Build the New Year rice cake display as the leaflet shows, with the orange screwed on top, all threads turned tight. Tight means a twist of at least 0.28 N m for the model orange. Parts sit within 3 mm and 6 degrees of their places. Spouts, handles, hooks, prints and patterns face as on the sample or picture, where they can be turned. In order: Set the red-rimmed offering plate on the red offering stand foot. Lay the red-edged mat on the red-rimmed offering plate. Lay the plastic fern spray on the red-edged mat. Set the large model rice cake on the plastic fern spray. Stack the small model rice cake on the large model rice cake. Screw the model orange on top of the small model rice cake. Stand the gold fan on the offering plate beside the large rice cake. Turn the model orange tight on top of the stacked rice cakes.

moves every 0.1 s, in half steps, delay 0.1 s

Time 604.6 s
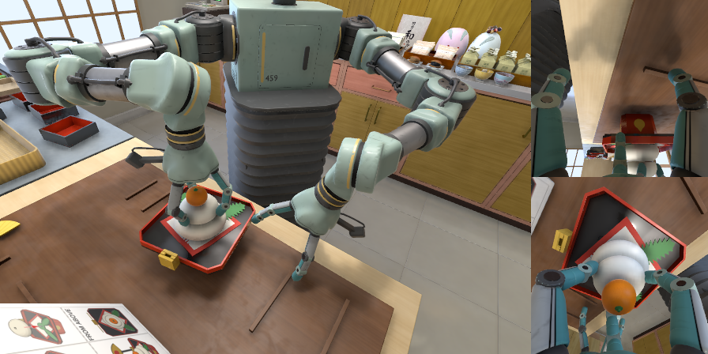C539 R470597341500600500539500592069t500459645i525533645m456508645e405543368 L518615338464593512515518403142t500582647i571459647m429462647e592553377

R501506502500530500500i464469477 L493500508m500496499
R501506502500540500500
R501506502500548500500 L494500505m499494498
R501506502500552500500i460472477m545479477 Lm498493498
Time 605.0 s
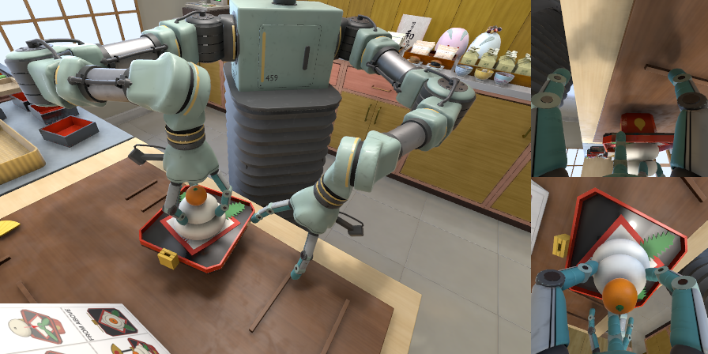C539 R470597341501600500551500586069t500459645i529531645m458511646e405544368 L517615338464593512515518403142t500582647i571459647m430463648e592553377

R501506502500554500500 Lm498492498
R501506502500556500500i457475476m542477477
R501506502500556500500 Lm497491497
R503506501500552500500i455476475m541476477 Lm497490497
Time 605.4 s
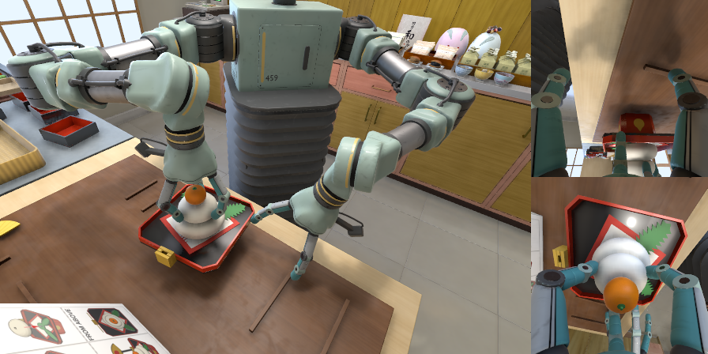C539 R470597341501600500572499569069t500459645i532530645m460512645e405546368 L517615338464593512515518403142t500582647i571459647m430463648e591553377

R503506501500546500500 L495502509
R503506501498534501500i454478475m540475477 Lm496488496
hold
R504506498498514501500t501535487i453478474m539475477 Lm495487496
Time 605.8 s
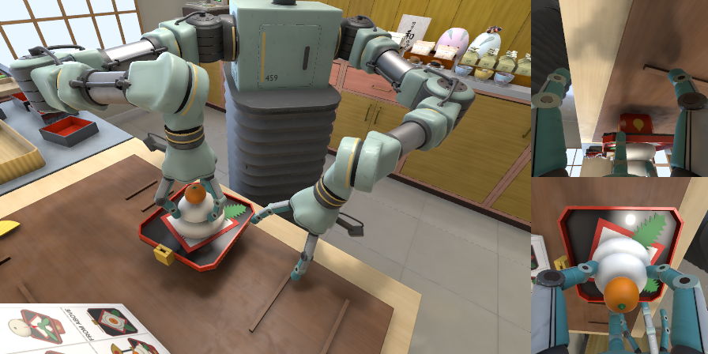C539 R470597341500600500584500554069t500459645i532531645m460511645e405547368 L517615338464592512516518403142t500582647i571459647m431463648e592553377

Rt501535487i452477473 Lm495486495
hold
Lm494487495
Rt501535487i455477474 L495500509m494487494
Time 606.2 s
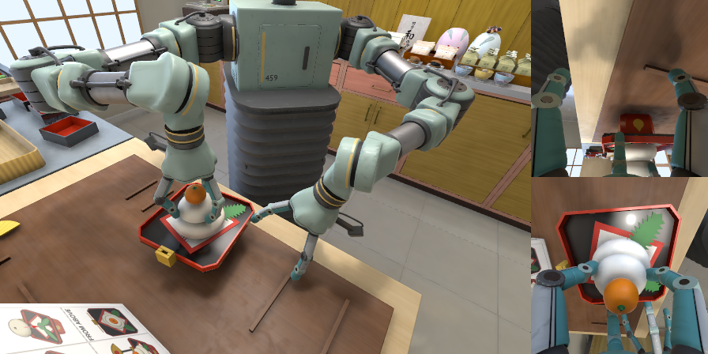C539 R469597341500600500586500552069t500459645i529533644m458508645e405547368 L517615338464593512516518403142t500582647i571459647m431460647e592553377

Lm493488494
hold
Rt501535487i458476475m543480478 Lm492490494
Rt501527492i467481485m535484487
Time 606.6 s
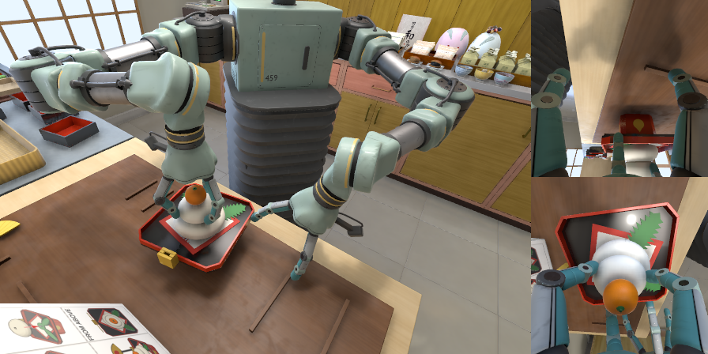C539 R469597341500600499586500551069t500459645i526534644m457507644e405547368 L517615338464593512516518403142t500582647i571459647m431458647e591553377

R504502500502498499500t500509498i488493497m513494497 L498498505m491491495
R504500500502492499500t500499500i501500500m500501500 L503498503
R504496500502486499500t500498500i502501500m499501500 L508498498m491493495
R505494502500484500500t500498500i502502500m498501500 L511496495m492494495
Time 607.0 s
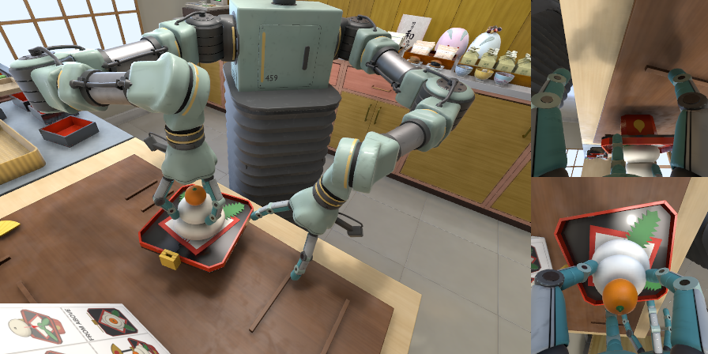C539 R470597341500600500585500553073t500457646i529534644m455508645e406547368 L517616338465593512515518403142t500582647i571459647m429453646e591553377

R504494505500488500500t500497500i502502500m497502500 L509496487500498500500m495496496
Rt500494500i508500501m498510501 L505496478500492500500m498499498
Rt500493501i510495502m500511502 L496496462500488500500m502506502
Rt500496501i509494502m501510502 L485496449500484500500m504509504
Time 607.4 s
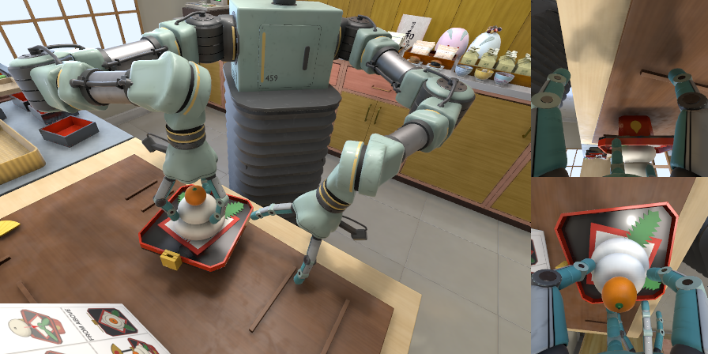C539 R470597341500600500581500559081t500452646i534535645m453513645e406546368 L518616335464593512517519403142t500582647i571459647m424450642e591553377

Rt500499501i506493501m503508501 L473496437500480500500m505508504
Ri504494500m503506500 L468498431500478500500
Rt500501500i503496500 L467498434500478500500
Rm501502500 L468498440498478501500m501501501
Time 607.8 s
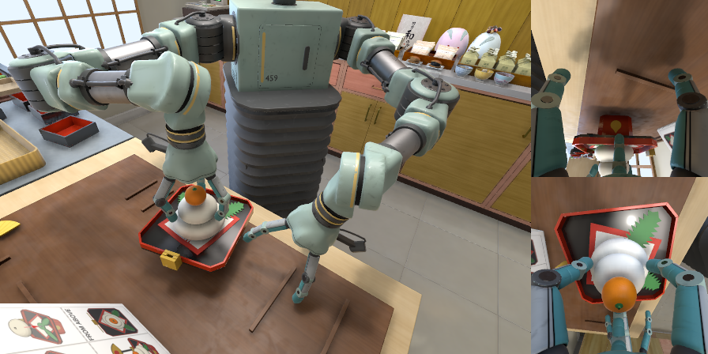C539 R470597341500600500581500559084t500450647i542526646m456523647e406546368 L514616325463593508527519406142t500582647i571459647m428458646e582552375

R502496504 L475496454497482499500
R503496505 L479496470497484499500
L489496485
hold
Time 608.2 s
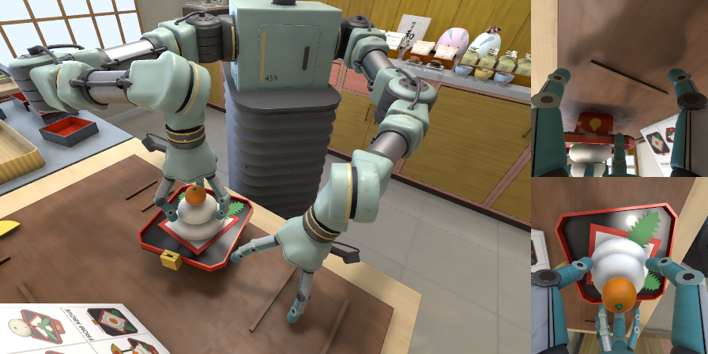C539 R470597341500600500581500559084t500450647i543525646m457525647e406546368 L510616317463593504536519409142t500582647i571459647m429459647e571552373

hold
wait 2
R501498502500504500500
R500498500500512500500
R502498499500520500500
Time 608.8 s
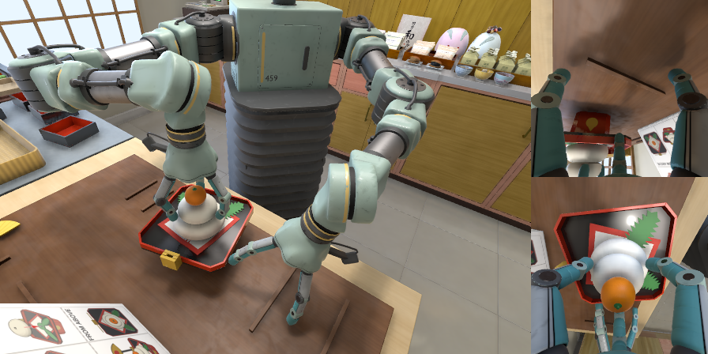C539 R470597341500600500581500558084t500450647i543525646m457525647e406546368 L509616316463593504537518409142t500582647i571459647m429459647e570552373

R503496501500526500500
R503496501500526500500
R502496504500522500500
R502498504500514500500
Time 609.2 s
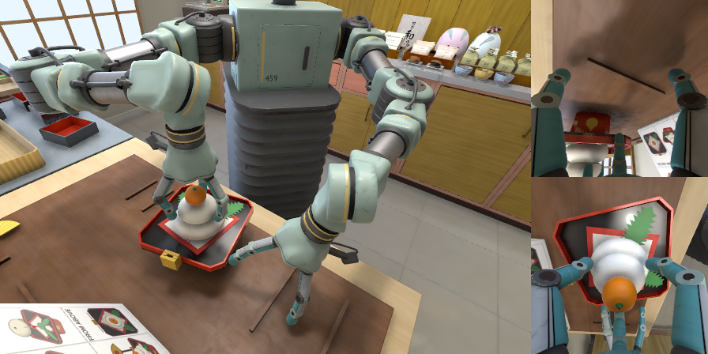C539 R470596341500600500588500548084t500450647i543525646m457525647e406547368 L509616316463593504537518409142t500582647i571459647m429459647e570552373

hold
hold
hold
Rt500504500i496497500m504498500
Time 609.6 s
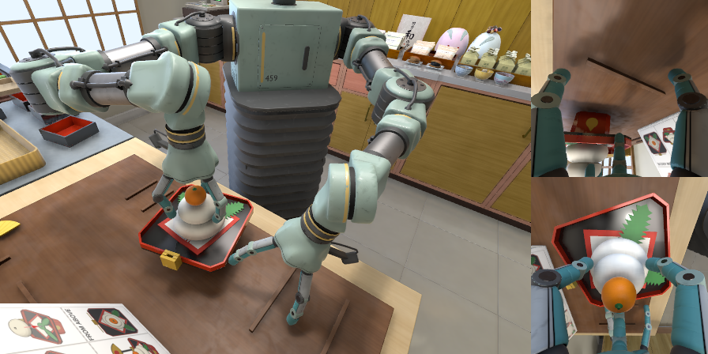C539 R470597341500600500591500543084t500450647i543525646m457525647e406548368 L509616316463593504537518409142t500582647i571459647m429459647e570552373

Rt500505500
Rt500505500i496497500m504498500
Rt500505500i496497500m504498500
Rt500499500i496498500m504498500
Rt500499500i500500501m504498500
